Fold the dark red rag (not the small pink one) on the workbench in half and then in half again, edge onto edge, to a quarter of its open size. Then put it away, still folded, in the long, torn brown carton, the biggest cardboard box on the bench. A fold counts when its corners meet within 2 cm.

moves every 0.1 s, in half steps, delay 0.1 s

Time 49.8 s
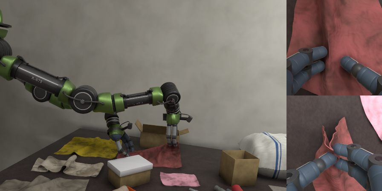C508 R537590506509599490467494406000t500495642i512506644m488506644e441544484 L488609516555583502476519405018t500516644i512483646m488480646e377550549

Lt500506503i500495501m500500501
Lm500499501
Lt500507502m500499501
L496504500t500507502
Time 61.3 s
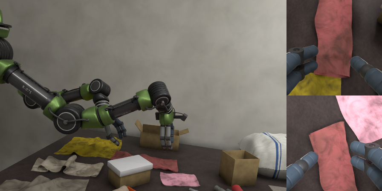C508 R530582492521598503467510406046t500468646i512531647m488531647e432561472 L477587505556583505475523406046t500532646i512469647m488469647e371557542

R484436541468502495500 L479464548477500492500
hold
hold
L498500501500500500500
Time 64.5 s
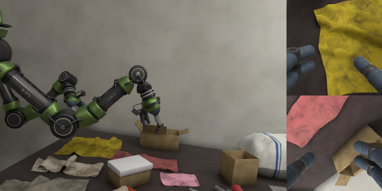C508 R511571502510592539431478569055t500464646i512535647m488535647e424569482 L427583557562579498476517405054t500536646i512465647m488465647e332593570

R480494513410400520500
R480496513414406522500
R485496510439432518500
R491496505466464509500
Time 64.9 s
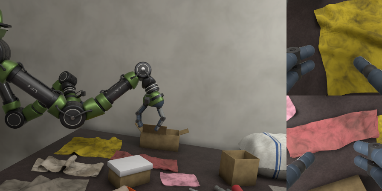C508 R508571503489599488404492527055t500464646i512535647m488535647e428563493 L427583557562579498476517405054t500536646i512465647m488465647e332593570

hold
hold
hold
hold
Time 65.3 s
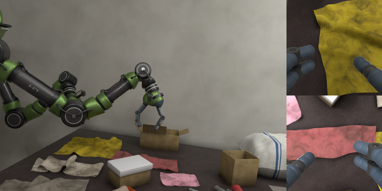C508 R507571503488597478402492519055t500464646i512535647m488535647e428562497 L427583557562579498475517405054t500536646i512465647m488465647e332593570

hold
hold
L498500501
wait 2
R497538499511500494500
R496580497521502488500
R495614496531502485500
R495620496533502484500
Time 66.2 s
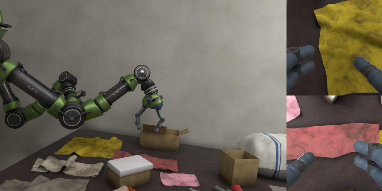C508 R507576503490598483402493518055t500464646i512535647m488535647e425565495 L427583557562579498475517405054t500536646i512465647m488465647e332593570

R495614496526502486500 L498498501
R496604497519502489500
R497594499
R498584501
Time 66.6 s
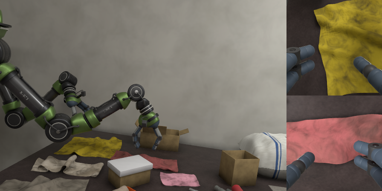C508 R507596503498600498402499519055t500464646i512535647m488535647e415577489 L427583557562579498475517405054t500536646i512465647m488465647e332593570

R498566501
R497544499
R497524499
hold
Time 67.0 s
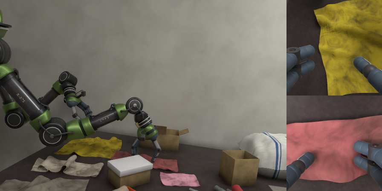C508 R507608503499600500402499519055t500464646i512535647m488535647e411581487 L427583557562579498475517405054t500536646i512465647m488465647e332593570

hold
hold
Rt500504500i500496500m500496500
Rt500505500i500495500m500495500
hold
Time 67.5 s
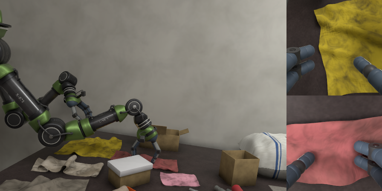C508 R507609503500600500402500519054t500464646i512535647m488536647e411581487 L427583557562579498475517405054t500536646i512465647m488465647e332593570

Rt500505500i500495500m500495500
Rt500505500i500495500m500495500
Rt500505500i500495500m500495500
Rt500505500i500495500m500495500
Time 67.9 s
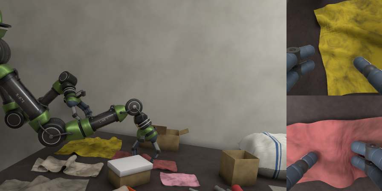C508 R507609503500600500402500519045t500469646i512531647m488531647e411581487 L427583557562579498475517405054t500536646i512465647m488465647e332593570

Rt500505500i500495500m500495500
Rt500505500i500495500m500495500
Rt500505500i500495500m500495500
Rt500505500i500495500m500495500
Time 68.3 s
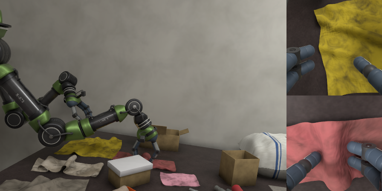C508 R507609503500600500402500519035t500474645i512526646m488525647e411581487 L427583557562579498475517405054t500536646i512465647m488465647e332593570

Rt500505500i500495500m500495500
Rt500505500i500495500m500495500
Rt500505500i500495500m500495500
Rt500505500i500495500m500495500
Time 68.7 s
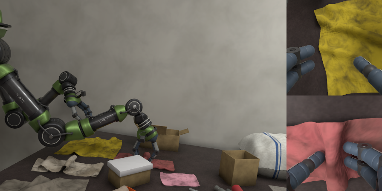C508 R507609503500600500402500519024t500479645i512520646m488520646e411581487 L427583557562579498475517405054t500536646i512465647m488465647e332593570

Rt500505500i500495500m500495500
Rt500504500i500495500m500495500
Rt500504500i500496500m500495500
Rt500504500i500496500m500495500
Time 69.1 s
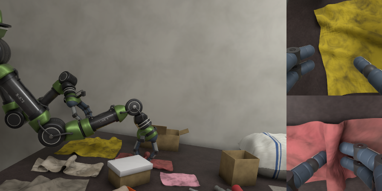C508 R507609503500600500402500519013t500484645i512515646m488515646e411581487 L427583557562579498475517405054t500536646i512465647m488465647e332593570

Rt500503499i500498499m500498499
Rt500511496i500491497m500492497
Rt500518491i500486494m500486494
Ri500487495
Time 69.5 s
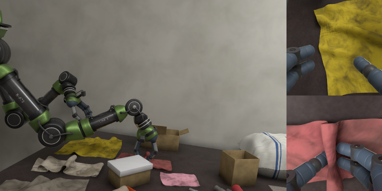C508 R507609503500600500402500519004t500489644i512511645m488510645e410581487 L427583557562579498475517405054t500536646i512465647m488465647e332593570

Rt500512494i500490496m500490496
Rt500510496i500492497m500492497
Rt500509496i500493497m500493497
Rt500508497i500494498m500493498
Rt500507497m500494498
Ri500495498
R498490501t500506497m500495498
R498476501t500505498i500496499
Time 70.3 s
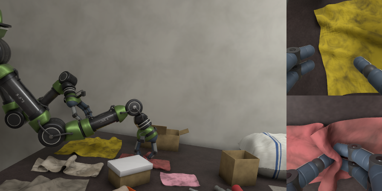C508 R507609503499600500402499519000t500493643i512508645m488507645e411581487 L427583557562579498475517405054t500536646i512465647m488465647e332593570

R499456503501500497500m500496499
R503436505501498493500
R507420508500496491500t500504499
R510410510499494489500i500497499
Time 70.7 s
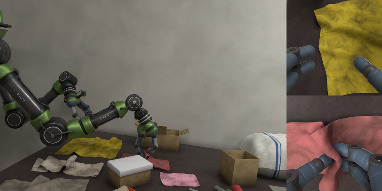C508 R508602504501600501402501519000t500493643i512508645m488507645e412580487 L427583557562579498475517405054t500536646i512465647m488465647e332593570

R518408513498492488500t500503499m500497499
R527410512499492485500
R539418513499492485500t500502499i500498499m500498499
R551424511498492483500t500501500i500499500m500499500
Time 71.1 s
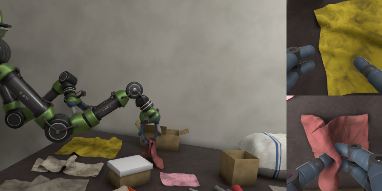C508 R512588505509600500401509515000t500492644i512508645m488507645e416577489 L427583557562579498475517405054t500536646i512465647m488465647e332593570

R560440510498494483500
R566460505497496481500t500501500
R571480500498498480500t500501500
R573494496498498480500t500500501i500499500m500499500
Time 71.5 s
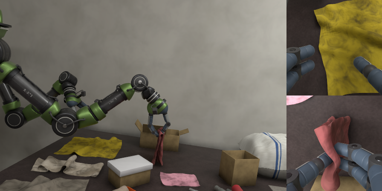C508 R522578506518598498402518511000t500492644i512508646m488508646e422570491 L427583557562579498475517405054t500536646i512465647m488465647e332593570

R562502496499498482500t500499500i500500501
R538502498t500499500m500500501
hold
hold
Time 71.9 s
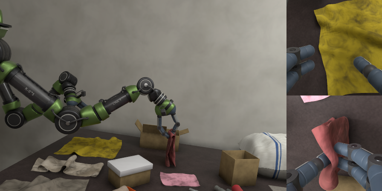C508 R532579505526596498404526510000t500491645i512509647m488508647e425567490 L427583557562579498475517405054t500536646i512465647m488465647e332593570

hold
Rt500500501
hold
hold
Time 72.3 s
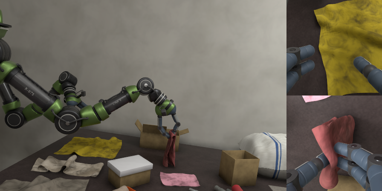C508 R532579505527596498404527510001t500490645i512508647m488508647e425567490 L427583557562579498475517405054t500536646i512465647m488465647e332593570

Rt500501500
hold
Ri500499500
hold
Rm500499500
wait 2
Rt500501500
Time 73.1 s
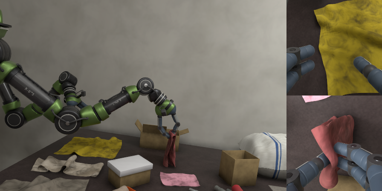C508 R532579505527596498404527510000t500491646i512508647m488508647e425567490 L427583557562579498475517405054t500536646i512465647m488465647e332593570

hold
hold
Rm500499499
Ri500499499
hold
hold
Ri500499500m500499500
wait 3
R485510501
R471526502
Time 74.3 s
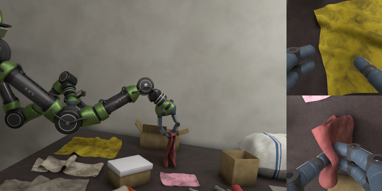C508 R532579505527596498404527510000t500491646i512508647m488508647e425567490 L427583557562579498475517405054t500536646i512465647m488465647e332593570

R461538503
R455540504
R448536506
R443534504
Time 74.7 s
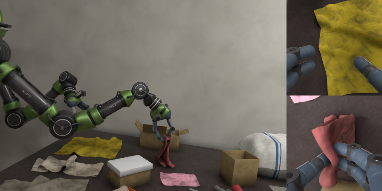C508 R526585506527596498404527510000t500491646i512508647m488508647e420573490 L427583557562579498475517405054t500536646i512465647m488465647e332593570

R439532506
R440532503
R443534504
R446536505
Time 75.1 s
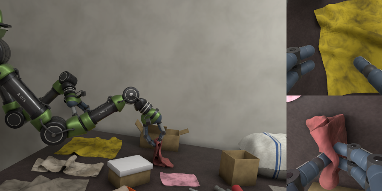C508 R517591507527596498404527510000t500491646i512508647m488508647e411580489 L427583557562579498475517405054t500536646i512465647m488465647e332593570

R446536505
R448536506
R450536505
R455536504501500502500
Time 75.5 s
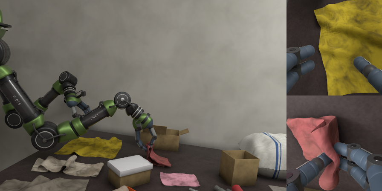C508 R508597508527596498404527510000t500491646i512508647m488508647e403586488 L427583557562579498475517405054t500536646i512465647m488465647e332593570

R459534504
R462532502499500503500
R462530502499500503500
R465530503
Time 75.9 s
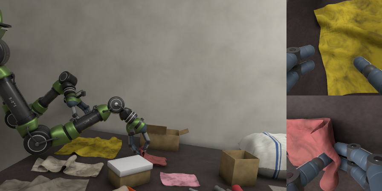C508 R501603509526596498404526510000t500491646i512508647m488508647e396590487 L427583557562579498475517405054t500536646i512465647m488465647e332593570

R476520502t500498500i500502500m500502500
R487510501t500492500i500508500m500508500
Rt500489500i500512500m500512500
Rt500490500
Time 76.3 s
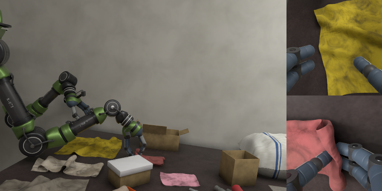C508 R498607509526597498404526510007t500487646i512511647m488511647e392592486 L427583557562579498475517405054t500536646i512465647m488465647e332593570

hold
hold
hold
R496496500t500497500i500503500m500504500
R485492501500500504500t500495500i500505500m500505500
